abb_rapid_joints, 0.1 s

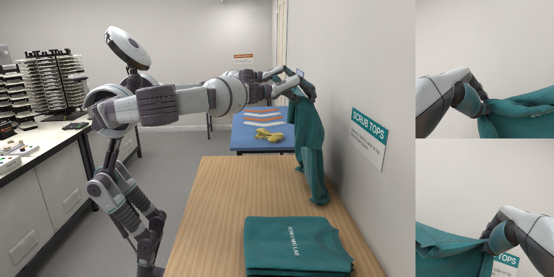R joints -48 131 73 106 8 -54 107, 910 -170 499, 78 13 -61, 63 -12 77, 0, tips 21 47 155, 29 65 156, 6 63 154. L joints 102 47 -68 107 8 -57 81, 909 166 502, 78 -13 -61, -62 -12 -78, 0, tips 20 -45 155, 29 -65 155, 3 -63 155. Torso joints 479. Base. Camera 632 -1316 763, -12 93 -35, 99 11 -7
T_ROB_R: MoveAbsJ [-48.3,131.4,72.6,106.5,8.1,-53.6,106.6], vmax, fine, tool0;
T_ROB_R: g_MoveTo 0.0;
T_ROB_R: Set_thumb [21.4,46.6,154.7];
T_ROB_R: Set_index [29.5,65.2,155.7];
T_ROB_R: Set_middle [5.9,63.3,153.8];
T_ROB_L: MoveAbsJ [101.7,47.4,-67.9,106.7,7.8,-57.3,81.1], vmax, fine, tool0;
T_ROB_L: g_MoveTo 0.0;
T_ROB_L: Set_thumb [20.3,-44.7,154.6];
T_ROB_L: Set_index [28.8,-64.8,155.0];
T_ROB_L: Set_middle [2.6,-62.7,155.2];
Set_torso [479.5];
Set_base [0.0,0.0,0.0];

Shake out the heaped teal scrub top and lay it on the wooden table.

T_ROB_R: MoveAbsJ [-49.5,128.3,71.7,112.2,6.8,-55.0,108.3], vmax, fine, tool0;
T_ROB_R: Set_thumb [25.9,87.9,135.8];
T_ROB_R: Set_index [28.4,36.8,142.8];
T_ROB_R: Set_middle [6.4,53.3,148.5];
T_ROB_L: MoveAbsJ [98.7,50.7,-67.9,112.6,7.8,-58.4,83.2], vmax, fine, tool0;
T_ROB_L: g_MoveTo 0.4;
T_ROB_L: Set_thumb [26.1,-86.8,135.7];
T_ROB_L: Set_index [28.7,-40.1,143.4];
T_ROB_L: Set_middle [6.6,-48.8,147.7];
Set_base [0.2,0.0,0.0];
